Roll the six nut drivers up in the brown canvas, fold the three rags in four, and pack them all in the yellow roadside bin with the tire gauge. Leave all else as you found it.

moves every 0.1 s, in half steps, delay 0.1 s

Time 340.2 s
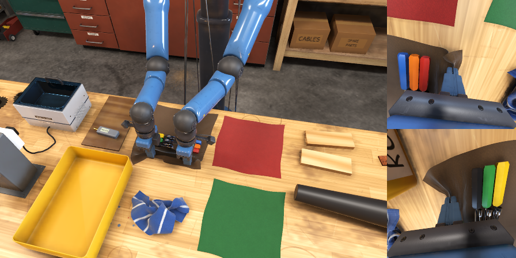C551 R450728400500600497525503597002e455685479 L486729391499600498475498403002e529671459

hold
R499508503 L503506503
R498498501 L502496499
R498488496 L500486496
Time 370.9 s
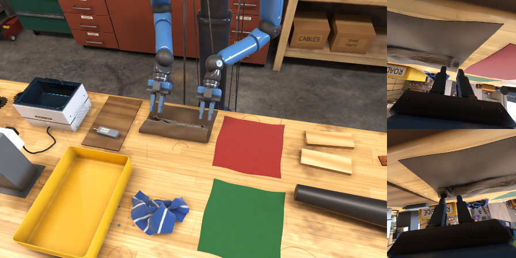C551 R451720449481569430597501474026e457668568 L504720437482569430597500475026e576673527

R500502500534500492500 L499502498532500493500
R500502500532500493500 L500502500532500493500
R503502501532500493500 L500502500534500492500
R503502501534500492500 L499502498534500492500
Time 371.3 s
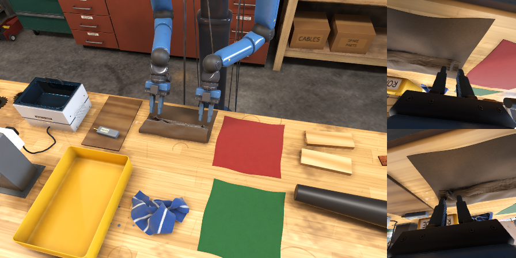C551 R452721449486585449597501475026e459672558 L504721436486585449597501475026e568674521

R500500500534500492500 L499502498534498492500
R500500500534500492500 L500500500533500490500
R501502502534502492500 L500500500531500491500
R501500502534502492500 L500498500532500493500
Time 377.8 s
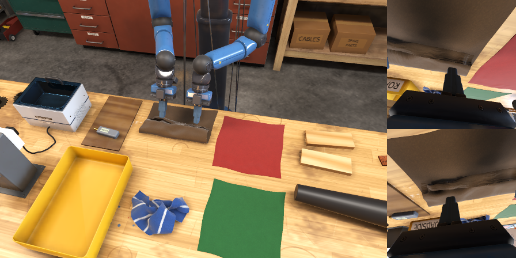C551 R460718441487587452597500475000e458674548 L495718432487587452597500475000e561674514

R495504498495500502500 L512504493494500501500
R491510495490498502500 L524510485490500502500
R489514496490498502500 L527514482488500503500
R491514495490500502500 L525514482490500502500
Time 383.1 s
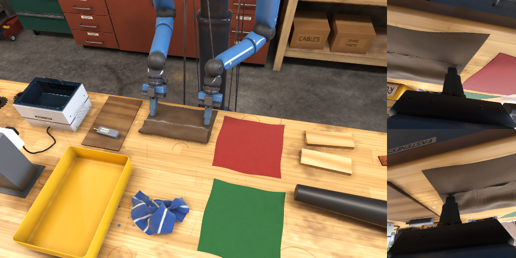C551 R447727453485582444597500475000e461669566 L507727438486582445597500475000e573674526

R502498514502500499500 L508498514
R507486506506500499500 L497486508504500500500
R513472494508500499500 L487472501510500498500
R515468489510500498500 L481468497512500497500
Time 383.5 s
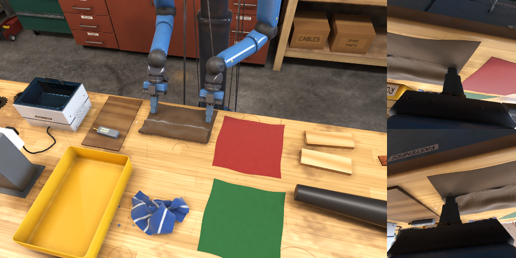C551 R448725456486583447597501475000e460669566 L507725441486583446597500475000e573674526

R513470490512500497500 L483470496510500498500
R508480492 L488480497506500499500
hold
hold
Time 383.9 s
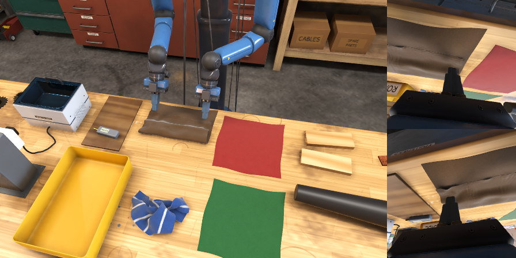C551 R450720454487587452597501475000e460671562 L504720440487587452597501475000e570674523

hold
R503502488512500497510 L492502492512500497510
R507504475524500494516 L484504483524500494516
R506504469527500492500 L479504477527500492500
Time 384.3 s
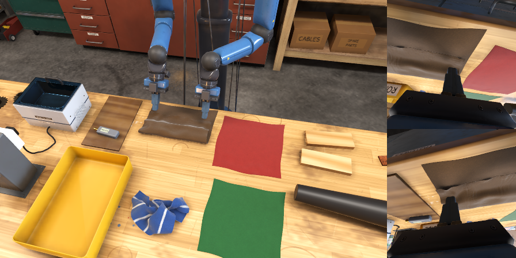C551 R451720452488589457597501475000e460672555 L503720439488589457597501475000e565674518

R506504469527500492524 L479504477527500492524
R509502472528500494500 L480502480525500493500
R508500474526500495516 L483500481525500493514
R508498474525500493500 L482498484525500493500
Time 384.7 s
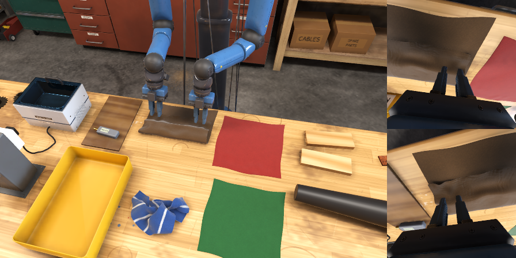C551 R453721445493597476597501475031e459674537 L498721434494597476597500475030e554673506

R508500474527500492508 L481498482528500494508
R508500473528500494500 L480500480528500494500
R508500473524500494500 L483502481524500494500
R505506482514500496500 L490506487515500495500
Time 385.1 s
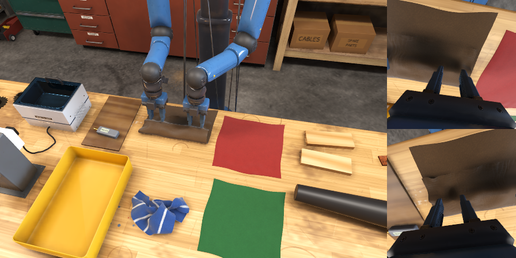C551 R454721440498600496597501476040e459673520 L494721430499600496597500475039e545668493

R500510496 L496510495
R501512502 L499512503
R501512502500500500500 L502510504
R500508500 L500508500
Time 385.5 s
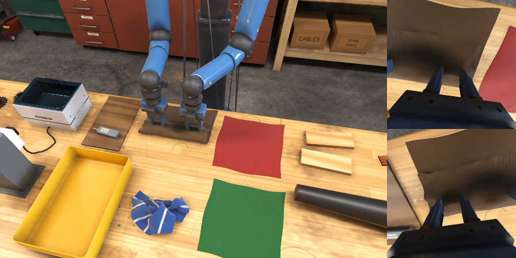C551 R455724438499600500597501475040e458673517 L493724429500600501597500475039e543667491

R499506498 L499506498
R499504498 L499504498
R500502500 L500504500
hold
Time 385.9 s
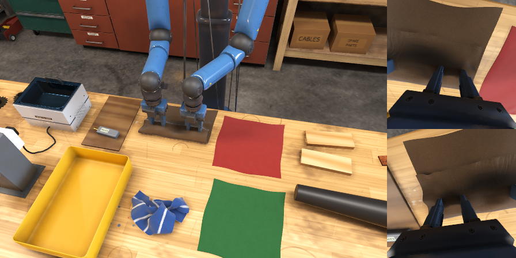C551 R455725438499600500597501476040e458673517 L493725429500600500597500475039e543667491

R501500502
hold
hold
hold
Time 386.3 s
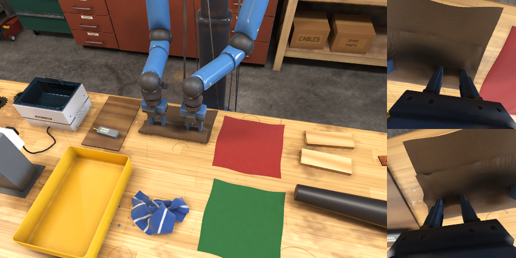C551 R455725438499600500597501475040e458673517 L493725429500600500597500475039e543667491

R500502500
R500502500 L499502498
R498502496 L498502495
R498502490 L498502490
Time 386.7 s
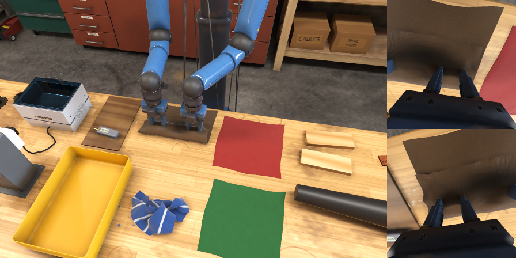C551 R455725438500600500597500476040e458673517 L493725429500600500597500475039e543667491

R496502486 L497502488
R496502486 L496502486
R496502486 L498502486
R496502486 L499502487
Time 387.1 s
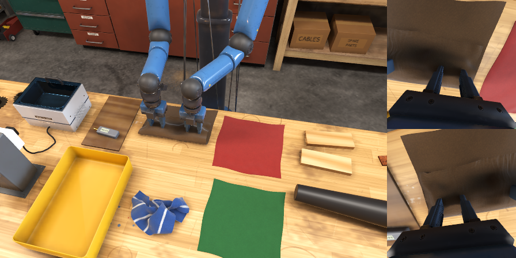C551 R454725435500600500597500475040e458672514 L492725426500600500597500475039e542666489

R497502488 L497502488
R497502488 L497502488
R496502486 L499502487
R496502486 L499502487
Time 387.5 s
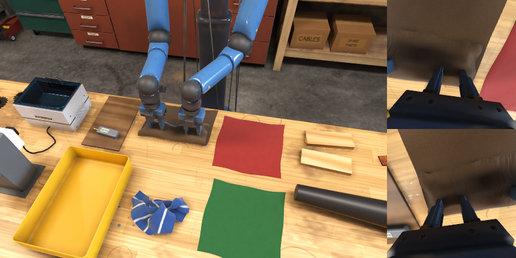C551 R453725433500600500597500475040e458671512 L492725424500600500597500475039e541665486

R497502488 L496502486
R497502488 L496502486
R496502486 L499502487
R497504488 L499502487
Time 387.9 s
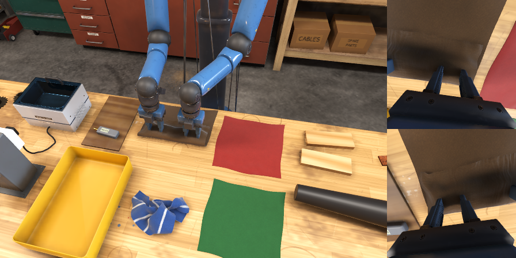C551 R453725430500600500597500476040e458671509 L491725421500600500597500475039e539664484

R497504488 L496502486
R497502488 L497502488
R497502488 L497502488
R497502488 L497502488
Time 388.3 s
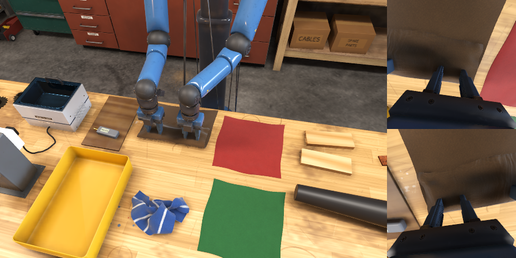C551 R452725427500600500597500476040e457670506 L490725418500600500597500475039e538662482

R499502492 L499502492
hold
hold
hold
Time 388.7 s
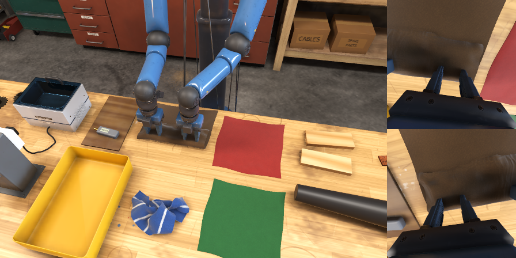C551 R451725426500600500597500475040e457669505 L490725417500600500597500475039e538661481

R499502494 L500502496
R498502490 L498502490
R496502486 L498502486
R496502486 L498502486
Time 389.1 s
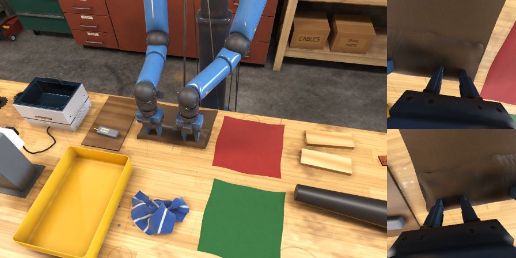C551 R451725425500600500597500476040e457669504 L490725416500600500597500475039e537660479

R497502488 L498502486
R499502487 L497502488
R498504486 L497502488
R497504488 L496502486
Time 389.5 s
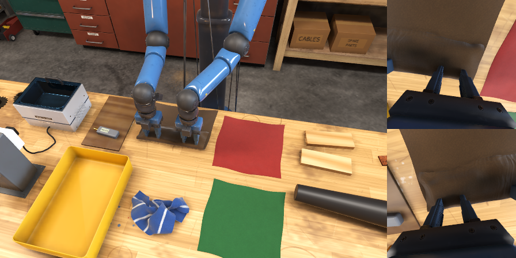C551 R451725422500600500597500476040e457668501 L489725413500600500597500475039e536659477

R497502488 L496502486
R497502488 L497502488
R496502486 L499502487
R497502488 L499502487
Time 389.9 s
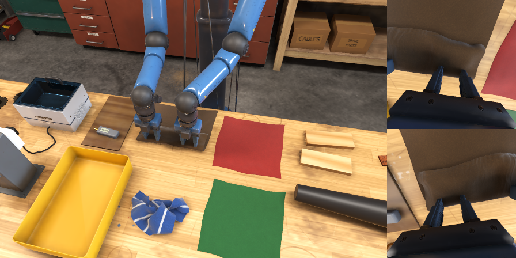C551 R450725419500600500597500475040e456666498 L488725410500600500597500475039e534657474

L499502492
R499502498
hold
hold
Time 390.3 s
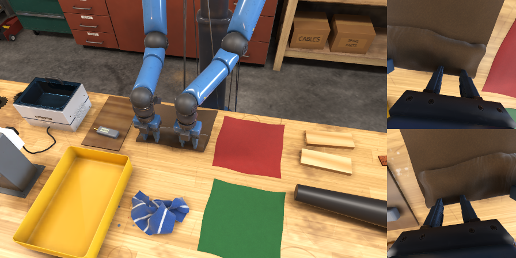C551 R450725418500600500597500475040e456666497 L488725409500600500597500475039e534656473

hold
R500492500 L500490500
R501482502 L502482504
R505484517 L504484518
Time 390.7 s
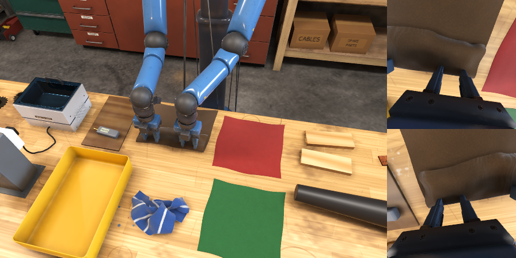C551 R450724418500600500597500475040e456666498 L488724409500600500597500475039e534656474

R510494537 L508494538
R509498546 L511498545
R510498544 L510500544
R507504525 L506506528
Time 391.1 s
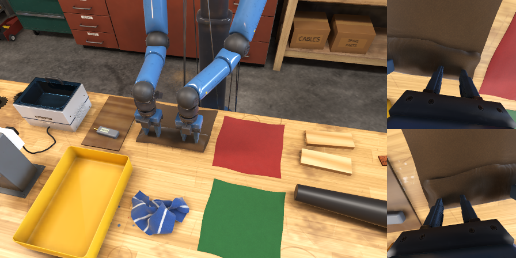C551 R451722425499600500597501476040e457670506 L490722416500600500597500475039e538662481

R501512508 L501512508
R499516498 L499514498
R498514496 L500512496
R499506494 L499506494
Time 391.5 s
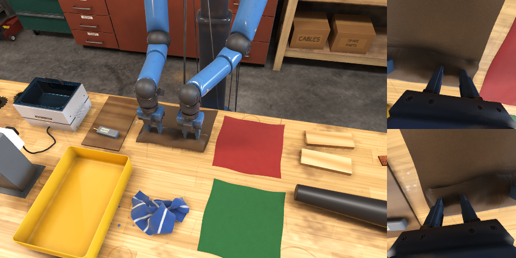C551 R452725427499600500597501476040e457670507 L490725419500600500597500475039e538662482

R499502492 L498502490
R498502490 L497502488
R496502486 L498502486
R495502485 L498502486
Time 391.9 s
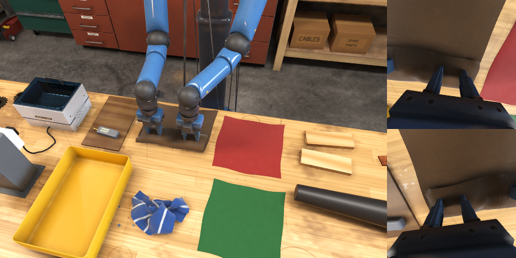C551 R451725426500600500597500475040e457669505 L490725417500600500597500475039e537661480

R496502486 L496502486
R497502488 L497502488
R499502487 L499502487
R499502487 L499502487
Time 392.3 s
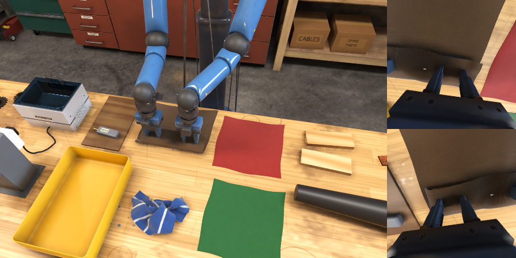C551 R451725423500600500597500475040e457668502 L489725414500600500597500475039e536659477

R497502488 L496502486
R496502486 L496502486
R496502486 L497502488
R496502486 L497502488
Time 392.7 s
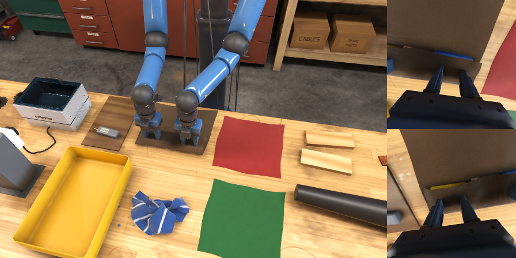C551 R450725420500600500597500475040e456667499 L489725411500600500597500475039e535657475

R496502486 L498502486
R496502486 L498502486
R497502488 L497502488
R499502492 L499502492
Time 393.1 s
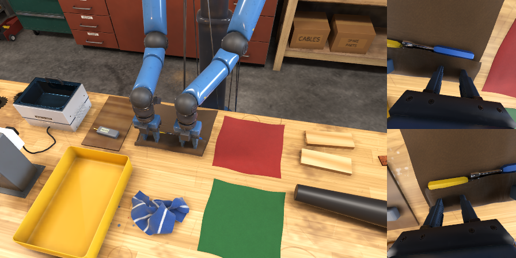C551 R449725417500600500597500475040e456665496 L488725408500600500597500475039e533655472

hold
hold
hold
R500488504500500500505 L502488504500500500505
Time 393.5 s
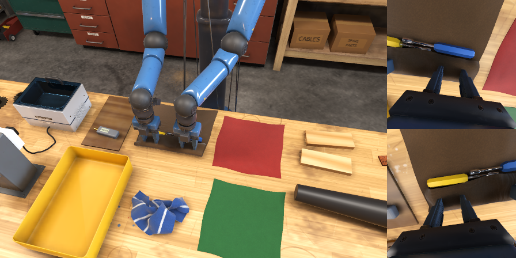C551 R449725416500600500597500475040e456665496 L488725407500600500597500475039e533655472

R501474506500500500510 L504474505500500500510
R499466507 L505466507
R499466513 L507464510498500501500
R500464535493500503500 L516462530493500503500
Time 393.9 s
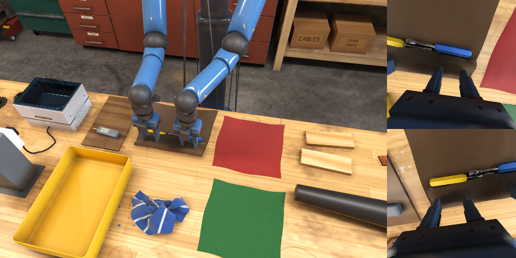C551 R449720418500600500597500475050e456666498 L489720408500600500597500475049e535657475

R501460556485500505500 L527462551486500504500
R501456572482500504500 L534458564482500504500
R502456574482500504500 L535456565482500504500
R501458572483500505500 L534458564482500504500
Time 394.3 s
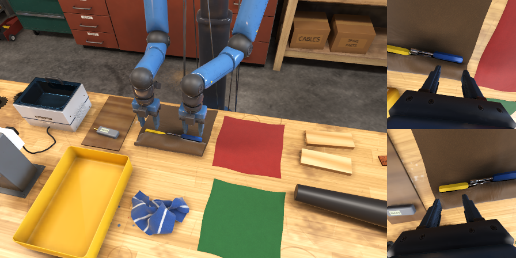C551 R449711430497599489597500475050e458672516 L494711419497599489597500475049e545668491

R499462568483500505500 L534462562482500504500
R501472567480500504500 L532472562480500504500
R503482571476500506500 L531482565476498506500
R505486576475500507500 L530486568475500507500
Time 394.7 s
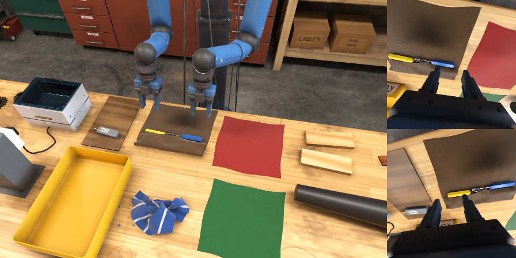C551 R450703445493596474597500475050e459674538 L502703433493596474597500475049e557673508

R507484576472500506500 L532484569472500506500
R506484574472500506500 L532484569472500506500
R504486568476500506500 L529486561476500506500
R503492542486500504500 L518492536486500504500
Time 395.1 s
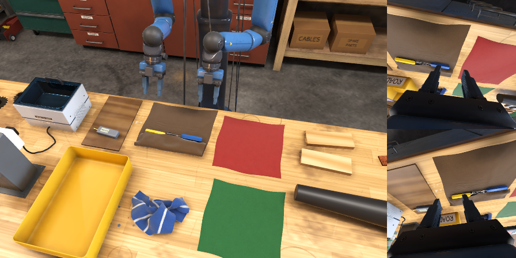C551 R451700462488589455597500475050e460669567 L509700448488589455597500475049e574674526

L504498509
R498502496 L498502496500500500500
R498502495500500500500
hold
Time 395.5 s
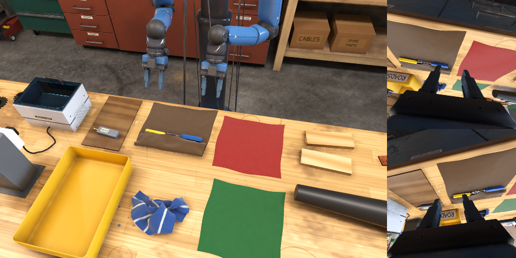C551 R451699465487587452597500475050e460667571 L510699450487587452597500475049e576673528

hold
hold
hold
L500500500
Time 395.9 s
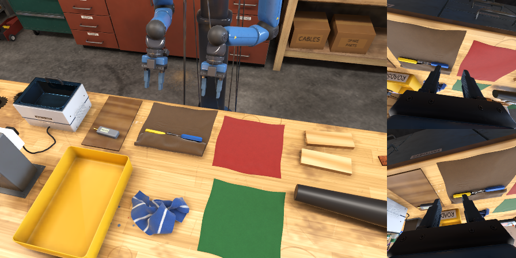C551 R451699465487587452597500475050e459667571 L511699451487587452597500475049e576673527

R500502500
L500500500
hold
hold
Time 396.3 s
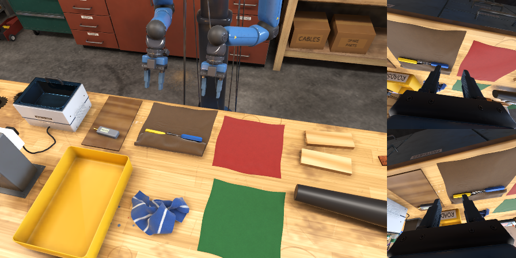C551 R451700465487587452597500475050e459667571 L510699451487587452597500475049e576673528

hold
R500508500e500506500 L500508500e500506500
R500524500e500524500 L500526500e500522500
R500540500e500538500 L500542500e500538500
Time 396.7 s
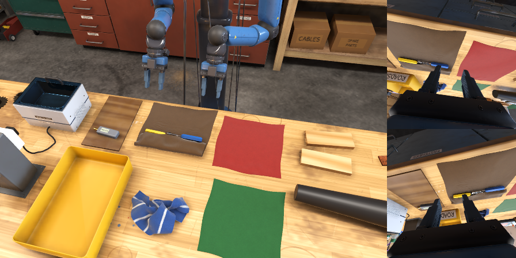C551 R451701465487587452597500475050e459669571 L511701451487587452597500475049e577675528

R500550500e500542500 L500548500e501542502
R500550500e498540501 L500548500e503542501
R500544500e500540500 L500544500e500540500
R500538500e499540498 L500538500e499540498
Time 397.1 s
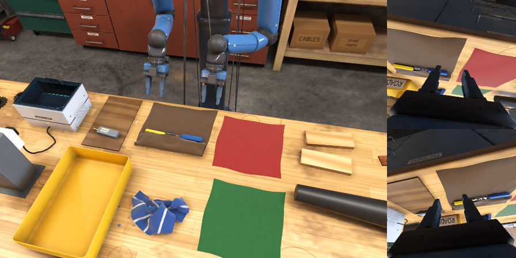C551 R451712465487587452597500475050e459678572 L511712451487587452597500475049e577685528

R500526500e500542496 L500526500e497540497
R500512500e498526496 L500512500e497526497
hold
hold
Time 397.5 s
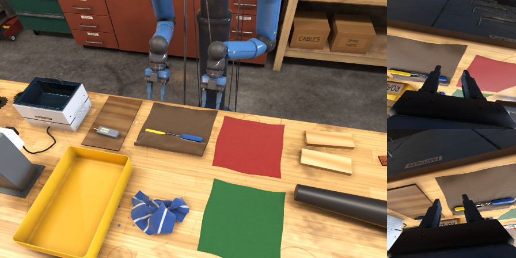C551 R451716465487587452597500475050e459684571 L511716451487587452597500475049e576690528

hold
hold
R502510504486500504500 L501510506486500502500
R501520508471500508500 L501520513470500507500
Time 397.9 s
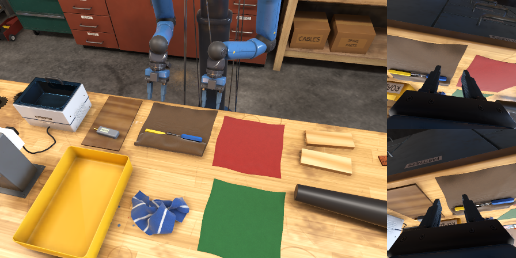C551 R451717465486585449597501475050e459683574 L510717451487585448597500475049e579690529

R501522513465500509500 L504524518465500509500
R502520514464500507500 L504522518465500509500
R501520513465500509500 L503520516466500508500
R502520510468500507500 L499520513469500509500
